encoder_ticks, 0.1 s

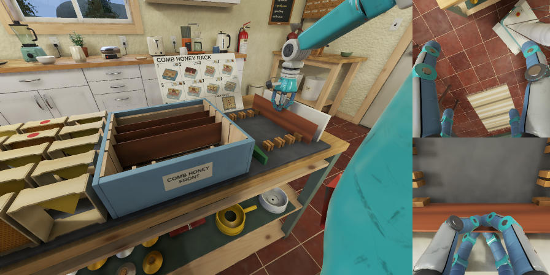R joints 40 86 -78 58 115 -58 42, 338 -713 92, -1 1 -100, 37 -93 -1, 1, tips 0 -7 122, 7 0 122, 0 8 122, -8 0 123. L joints 76 89 -39 122 -62 109 -31, 323 341 447, 0 0 -100, 0 -100 0, 126, tips 0 73 123, 73 0 123, 0 -73 123, -73 0 123. Torso joints 525. Base. Head -46 34. Camera 138 -64 357, 58 -59 -56, -72 -70 0
2500,3028,1165,2707,3356,1393,2524,1,0,-7,122,7,0,122,0,8,122,-8,0,123,2907,3057,1601,3437,1341,3284,1690,126,0,73,123,73,0,123,0,-73,123,-73,0,123,525,0,0,2048,1527,2439

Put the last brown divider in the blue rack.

2519,3075,1176,2755,3347,1365,2544,0,0,17,104,-25,0,94,0,-23,95,26,0,93,2907,3058,1601,3437,1342,3283,1689,126,0,73,123,73,0,123,0,-73,123,-73,0,123,525,0,0,2048,1527,2439
